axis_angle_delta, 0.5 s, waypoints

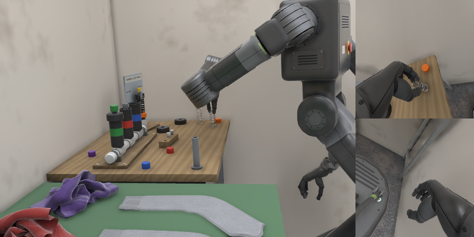R 59 -280 477, 0 0 -100, 100 0 0, 40, tips 15 20 124, 21 74 126, 4 75 125, -12 75 122, -28 77 109. L 429 -111 872, 0 0 -100, -65 76 0, 18, tips 15 -30 124, 24 -61 126, 6 -65 126, -10 -40 65, -21 -39 58. Base. Camera -281 1353 1180, 51 -84 -20, -86 -51 -6

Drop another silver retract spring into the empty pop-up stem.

right position: 0.0 0.0 0.0; gripper: 4.0; thumb: 0.0 0.0 0.0; index: 0.0 0.0 0.0; ring: 0.0 0.0 0.0; little: 0.0 0.0 0.0
left position: 1.0 3.0 3.6; rotation: -0.05 0.09 1.00 2.5; gripper: 0.2; thumb: 0.1 -1.4 -0.4; index: -0.1 0.7 -0.2; middle: -0.1 0.8 -0.3; ring: 0.0 0.0 -0.6; little: 0.0 0.0 -0.5
base: 0.0 0.0 0.0
